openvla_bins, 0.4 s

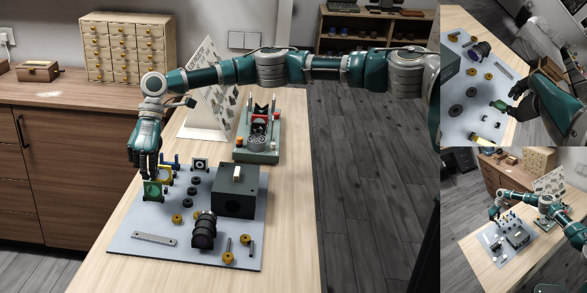R -178 67 1084, -3 88 48, -14 47 -87, 18, tips 15 31 124, 23 63 126, 6 63 126, -10 40 66, -22 39 60. Base. Camera 695, 2 -87 -49

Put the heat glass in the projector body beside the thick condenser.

128 129 128 128 128 128 46 128 128 128 128 128 128 128 128 128 128 128 128 128 128 128 128 128 128
